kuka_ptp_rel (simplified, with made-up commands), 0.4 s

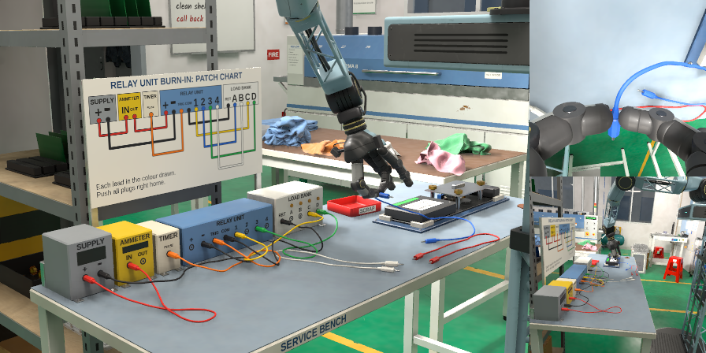R joints -17 83 -45 94 54 42 34, 617 -236 135, -28 -21 -94, 14 -97 18, 4, tips 0 -17 158, 30 94 176, 0 11 160, -30 95 176. Torso joints 849. Base. Camera -629 1091 571, 78 -59 -21, -61 -79 -1

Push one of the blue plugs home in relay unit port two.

PTP_REL {A1 -2.29, A2 -4.52, A3 6.62, A4 4.92, A5 -2.91, A6 -14.13, A7 -23.93}
GRIP(0.0)
SET_torso({t1 -1.3})
